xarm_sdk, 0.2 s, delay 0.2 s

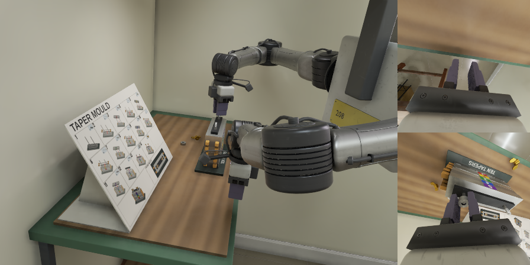R 338 -401 180, 0 0 -100, -15 99 0, 19. L 374 -39 68, 2 -1 -100, -36 -93 0, 23. Base. Camera 658 657 542, -21 -90 -38, -98 19 8
right.set_servo_cartesian([337.9, -400.7, 180.2, -179.8, -0.1, -171.2])
right.set_gripper_position(176)
left.set_servo_cartesian([373.9, -38.7, 67.8, 179.9, -1.0, -21.3])
left.set_gripper_position(206)
base.move(0.0, 0.0, 0.0)

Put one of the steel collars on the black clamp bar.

right.set_servo_cartesian([338.0, -400.4, 162.8, -179.8, -0.2, -171.2])
right.set_gripper_position(320)
left.set_servo_cartesian([373.8, -38.6, 67.8, 179.9, -1.0, -21.3])
